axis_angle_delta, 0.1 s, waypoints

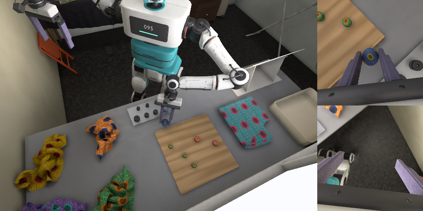R 385 -356 424, 0 0 -100, 0 -100 0, 128. L 427 211 72, 41 5 -91, 13 -99 0, 40. Base. Camera 858 283 954, -50 -14 -85, -34 94 5

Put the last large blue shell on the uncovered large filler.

right position: 0.0 -0.1 0.0; rotation: 0.99 0.14 0.02 0.1
left position: -0.7 -7.3 0.0; rotation: -0.01 -0.01 -1.00 3.5; gripper: 4.0
base: 0.0 0.0 0.0
